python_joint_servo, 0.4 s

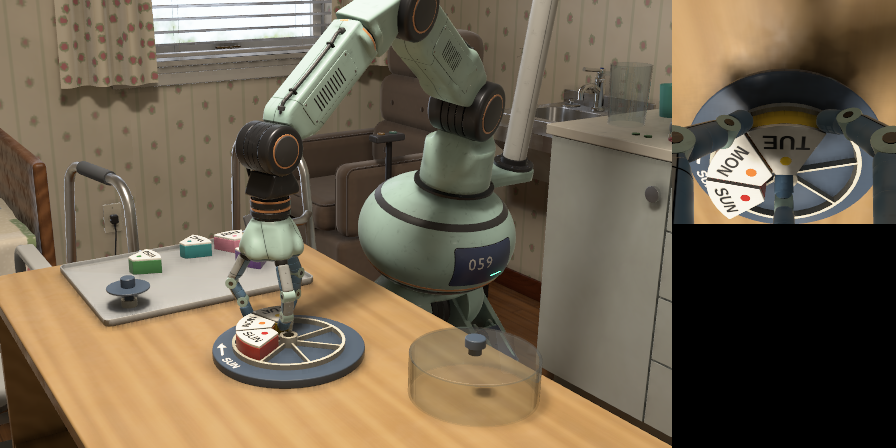R joints 68 46 79 13 51 -130, 193 -560 46, 1 -1 -100, 59 81 0, 63, tips 0 -37 146, 33 20 146, -37 21 147. Torso joints 192. Base. Camera 1269 -1108 556, -81 50 -30, 52 85 0
arm.servo_j([1.195, 0.805, 1.384, 0.232, 0.885, -2.273])
arm.gripper.move(0.063)
arm.move_thumb(0.000, -0.037, 0.146)
arm.move_index(0.033, 0.020, 0.146)
arm.move_middle(-0.037, 0.021, 0.147)
torso.move(0.192)
base.move(0.000, 0.000, 0.000)

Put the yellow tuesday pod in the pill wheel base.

arm.servo_j([1.204, 0.767, 1.389, 0.230, 0.914, -2.274])
arm.gripper.move(0.093)
arm.move_thumb(0.000, -0.055, 0.146)
arm.move_index(0.047, 0.027, 0.146)
arm.move_middle(-0.047, 0.028, 0.147)
